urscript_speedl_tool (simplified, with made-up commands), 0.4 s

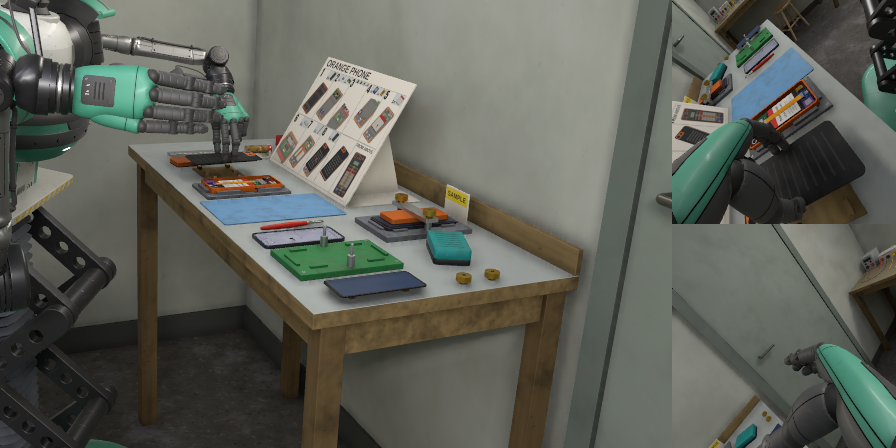R -180 187 1078, 60 20 78, 80 -9 -59, 96, tips 15 -12 123, 21 106 124, 4 106 125, -13 107 122, -28 104 102. L -235 478 1979, 0 100 1, -46 -1 89, 61, tips 15 -12 124, 24 -87 125, 7 -90 125, -10 -42 57, -22 -42 52. Camera 1354, 2 31 95, 100 -7 0

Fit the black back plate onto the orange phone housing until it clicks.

right: speedl(in_tool([0.000, 0.000, 0.000, 0.00, 0.00, 0.00]), a=5)
right: rq_move(0)
right: set_thumb([0.000, 0.000, 0.000])
right: set_index([0.000, 0.000, 0.000])
right: set_middle([0.000, 0.000, 0.000])
right: set_ring([0.000, 0.000, 0.000])
right: set_little([0.000, 0.000, 0.000])
left: speedl(in_tool([-0.015, -0.212, 0.005, 0.02, 0.01, 0.03]), a=5)
left: rq_move(131)
left: set_thumb([0.000, 0.000, 0.000])
left: set_index([0.000, 0.000, 0.000])
left: set_middle([0.000, 0.000, 0.000])
left: set_ring([0.000, 0.000, 0.000])
left: set_little([-0.001, 0.000, -0.003])
